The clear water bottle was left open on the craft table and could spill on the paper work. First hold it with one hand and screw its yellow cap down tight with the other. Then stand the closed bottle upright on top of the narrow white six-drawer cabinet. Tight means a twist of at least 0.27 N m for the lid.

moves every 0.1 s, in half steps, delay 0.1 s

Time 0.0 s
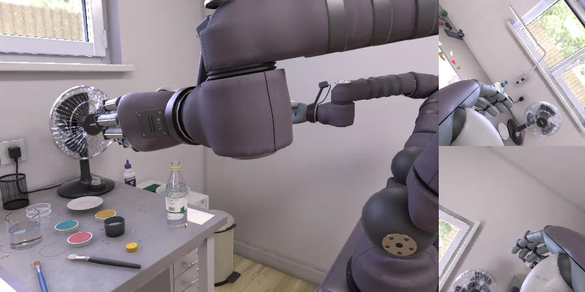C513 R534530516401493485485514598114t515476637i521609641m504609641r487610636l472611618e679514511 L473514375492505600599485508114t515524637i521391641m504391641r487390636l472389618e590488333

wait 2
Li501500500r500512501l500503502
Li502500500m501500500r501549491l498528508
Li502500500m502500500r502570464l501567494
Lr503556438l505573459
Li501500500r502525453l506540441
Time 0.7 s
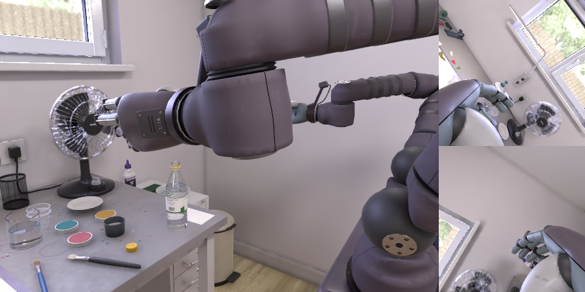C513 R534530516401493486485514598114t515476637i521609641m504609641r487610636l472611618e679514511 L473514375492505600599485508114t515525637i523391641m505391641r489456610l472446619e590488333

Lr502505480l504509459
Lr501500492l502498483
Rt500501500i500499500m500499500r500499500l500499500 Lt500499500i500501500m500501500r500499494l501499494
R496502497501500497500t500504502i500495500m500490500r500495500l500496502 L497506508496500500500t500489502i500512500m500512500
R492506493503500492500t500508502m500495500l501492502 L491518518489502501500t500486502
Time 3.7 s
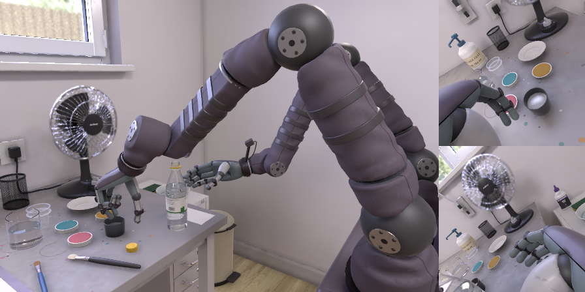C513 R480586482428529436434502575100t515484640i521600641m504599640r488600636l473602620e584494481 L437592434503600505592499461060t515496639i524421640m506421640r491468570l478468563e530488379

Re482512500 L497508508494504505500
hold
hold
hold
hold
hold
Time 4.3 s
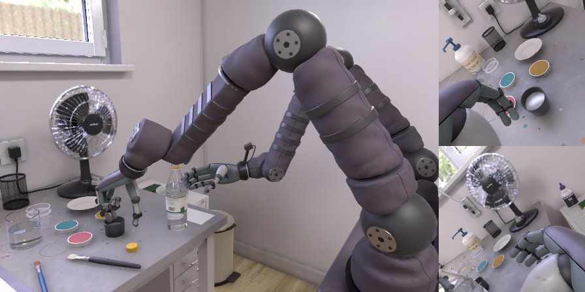C513 R479587481429526435432500574100t515484640i521600641m504599640r488600636l473602620e580496482 L436594435500600500591500458060t515496639i524421640m506421640r491468570l478468563e529489385

R502496499
L504496498
hold
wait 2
R501496488t500505500i500496500m500495500r500495500l500495500 L512504497t500496500i500504500m500504500
R498494477 L521510492
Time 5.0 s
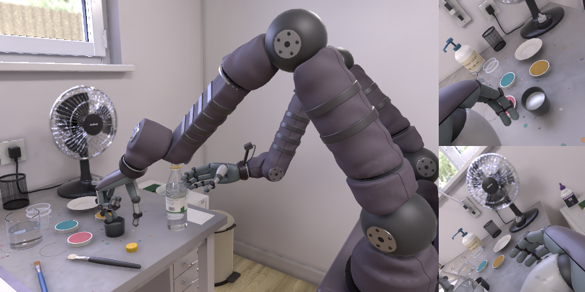C513 R479587481429526435432500574100t515485640i521599641m504599640r488600636l473602621e580496482 L436593435500600500591500458060t515495639i524421640m506421640r491468570l478468563e529489385

R489490452t500504500i500495500m500495500r500495500l500495500 L531524490t499500500i500500501m500500501
R477490438t500503500i500495500m500495500r500495500l500496500 L532534489t500492500i500504500m500504500r500500499l500500498
R465492435t500503500i500495500 L525544492t500499500i500501500m500501500r500501500l500500499
R459494442 L514548496t500492500i499506499m500506499r500500499l500500499
R461496454t500503500i500498500m500499500e476510467 L505546497t500503500i500499500m500499500r500500501l500500501
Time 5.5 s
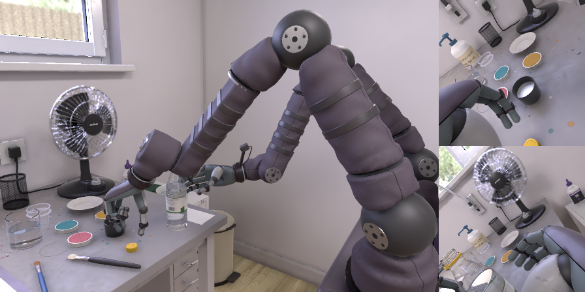C513 R474585470429526435432500574084t515492640i521591641m504591640r488591636l473594621e578496477 L441600433500600500591500458048t515489639i524425641m506426640r491468570l478468562e533488393

R466498465t500512501i500494500m500496500e479510470 L504542498
R475498476t500503500i500498500m500499500 L502532499
R486498484t500497499i500502500m500501500 L503526501
R494498492 L502518499
L502512499
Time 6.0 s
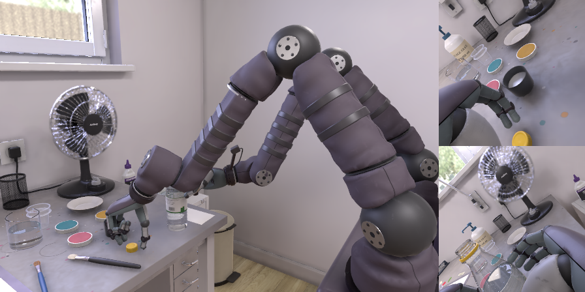C513 R468585464429526434432500574079t515495640i521589641m504590640r488591636l473594621e575497471 L442609433500600500591500458051t515491639i524425641m506425640r491468570l478468563e533492405

R502498499
hold
L503498501
hold
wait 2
Rt500506500i500495500m500495500r500495500l500495500 L502498499500498500500t500495500i500506500m500506500
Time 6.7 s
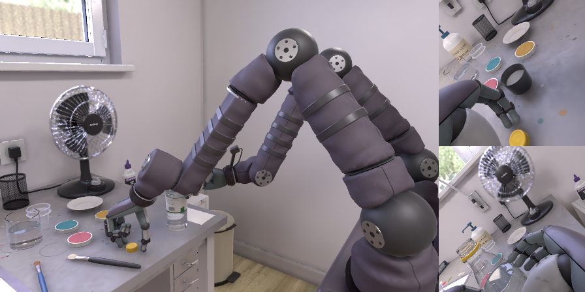C513 R468585463429526435432500574082t515494639i521590641m504590640r488591636l473594621e574497471 L442610433500600500591500458051t515491639i524425641m506425640r491468570l478468563e533493407

Lt500489500i500512500m500512500
R502500499t500505500i500495500m500495500r500495500l500495500 L502500499i500512500m500512500
Rt500504500i500495500m500495500r500495500l500495500 Lt500493500i500505500m500505500
Rt500504500i500495500m500495500r500495500l500495500 Lt500493500i500505500m500505500
Ri500495500m500495500r500495500l500495500 Lt500499499i500503499m500502499r500500499
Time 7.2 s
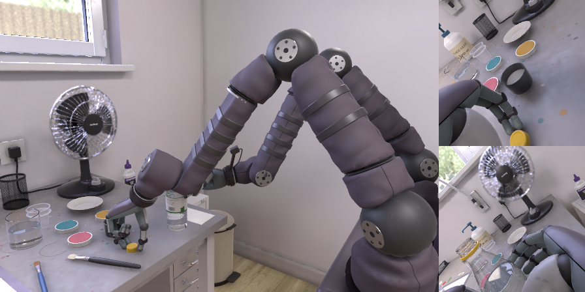C513 R468585463429526435432500574066t515501639i521583641m504583640r488583636l473586621e574498471 L442610433500600500591500459028t515480640i524437641m506437640r491468570l478468563e533494408

Rt500503500i500495500m500495500r500495500l500495500 Lt500494498i499506498m500506498r500500497l500500497
Rt499503500i500495500m500501500r500495500l500495500 Lt501488497i499507498m500508497r500500496
Rt499503500i500495500m500502500r500495500l500495500 Lt501487498r500500496l500500497
Rt500503500i500500499r500495500l500495500 Lt501486498i499507499m500507498r500499496l500499497
Rt500504500i500497499m500497499 Lt501486497i499507498m500508498r500499496l500499497
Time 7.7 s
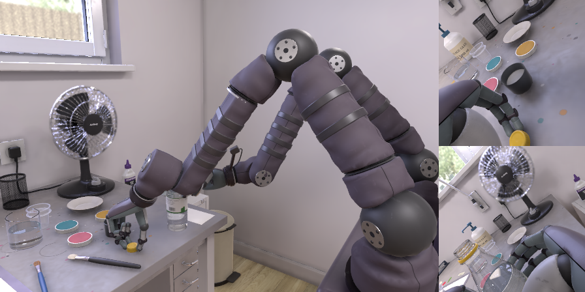C513 R468585463429526435432500574059t515505639i521577641m504581641r488576636l473578621e574498471 L442610433500600500591500459023t516478639i524441640m506440640r491468566l478468559e533494408

Rt500509500i500494499m500495499r500499500 Lr500499497l500499497
Rt500514499i500490498m500494499r500498499 Lr500499497l500499497
Ri500491499
Rt500515499i499489499m500495500r500497499l500498500 Lt500486497r500499497l500499497
Rm500495500r500498500
